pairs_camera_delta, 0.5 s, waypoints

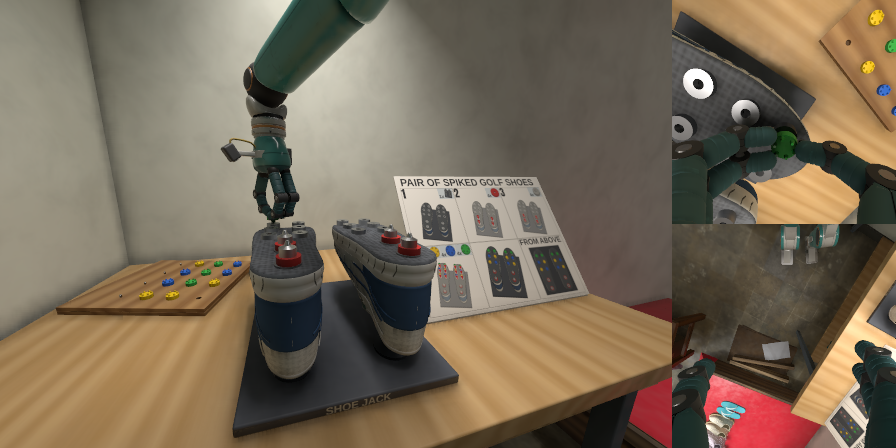R 325 -90 -6, 0 98 19, -69 -14 71, 126, tips 0 -75 146, 12 74 147, -12 74 147. L -121 -11 433, 0 98 19, -68 -14 72, 14, tips 0 18 130, 12 -14 131, -12 -13 131. Base. Head 46 11. Camera 257, 0 -98 -19

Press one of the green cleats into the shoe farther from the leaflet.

R: position x=+0 y=+0 z=+0 rotation rx=+0.0 ry=-0.2 rz=-0.1 | L: position x=+0 y=+6 z=+1 grip=-14 thumb thumb_x=+0 thumb_y=-4 thumb_z=-1 index index_x=+0 index_y=+4 index_z=-2 middle middle_x=+0 middle_y=+4 middle_z=-2 | base forward=+0 left=+0 turn_left=+0.0
